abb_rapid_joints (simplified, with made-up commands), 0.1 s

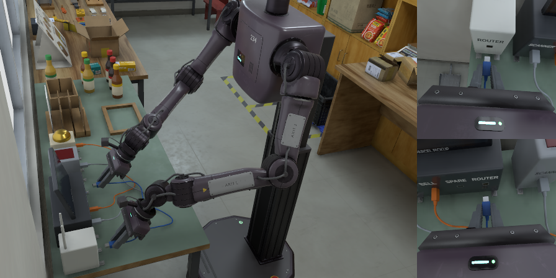R joints 32 6 -55 63 3 -55 -127, 634 -8 58, 62 0 -79, 0 -100 1, 16. L joints 16 26 -21 75 -18 -42 -137, 637 270 56, 62 0 -78, 0 -100 0, 16. Torso joints 852. Base. Camera 757 1118 1032, -34 -75 -57, -93 36 9
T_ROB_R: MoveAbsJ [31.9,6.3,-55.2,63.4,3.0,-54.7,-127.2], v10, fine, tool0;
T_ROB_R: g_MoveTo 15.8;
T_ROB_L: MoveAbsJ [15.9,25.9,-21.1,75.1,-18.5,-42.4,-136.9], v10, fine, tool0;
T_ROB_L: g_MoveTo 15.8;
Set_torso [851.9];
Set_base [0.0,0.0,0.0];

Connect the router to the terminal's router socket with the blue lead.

T_ROB_R: MoveAbsJ [32.5,5.7,-54.7,61.7,2.4,-53.6,-127.1], v80, fine, tool0;
T_ROB_R: g_MoveTo 0.0;
T_ROB_L: MoveAbsJ [15.8,25.9,-21.1,75.3,-18.4,-42.5,-136.9], v10, fine, tool0;
T_ROB_L: g_MoveTo 0.0;
Set_base [-0.1,0.0,0.0];
